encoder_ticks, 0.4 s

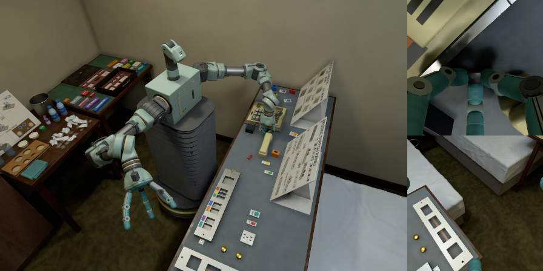R joints 152 82 -113 88 -142 91 -58, 485 -683 437, 76 -43 -49, -64 -63 -44, 142, tips 0 -82 147, 71 41 147, -71 41 147. L joints 81 45 -88 102 -130 105 21, 496 240 14, 0 0 -100, 100 -5 0, 8, tips 0 14 146, 13 -8 146, -5 -3 145. Torso joints 291. Base. Camera 876 -893 1182, -42 56 -71, 83 56 -6
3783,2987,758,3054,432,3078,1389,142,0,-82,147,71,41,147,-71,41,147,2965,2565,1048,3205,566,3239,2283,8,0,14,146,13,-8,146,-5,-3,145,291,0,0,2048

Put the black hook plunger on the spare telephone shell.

3783,2987,758,3054,431,3078,1389,142,0,-82,147,71,41,147,-71,41,147,2972,2566,1049,3208,569,3246,2282,0,0,10,144,7,-3,143,-2,-1,143,291,0,0,2048
